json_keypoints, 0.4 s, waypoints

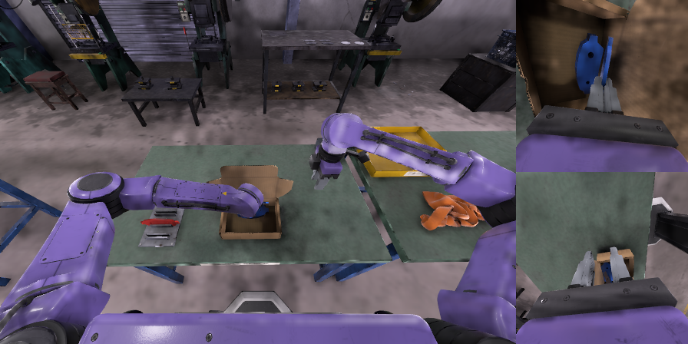R 475 -201 241, 0 0 -100, -100 -2 0, 31. L 470 34 107, 47 1 -88, 88 1 47, 6. Base. Head 0 50. Camera 127 0 705, 64 0 -77, 0 -100 0
{"right": {"points": [474.9, -200.9, 361.2, 500.5, -200.5, 241.3, 449.7, -201.3, 241.2]}, "left": {"points": [413.8, 32.8, 212.8, 481.7, 34.6, 113.1, 459.2, 34.3, 101.0]}, "base": [0.0, 0.0, 0.000], "head": [0.002, 0.873]}

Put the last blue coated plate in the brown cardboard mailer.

{"right": {"points": [474.8, -200.8, 361.3, 500.3, -200.4, 241.3, 449.5, -201.3, 241.3]}, "left": {"points": [425.0, 29.5, 176.5, 490.7, 31.1, 75.6, 473.0, 30.8, 66.1]}, "head": [0.004, 0.873]}
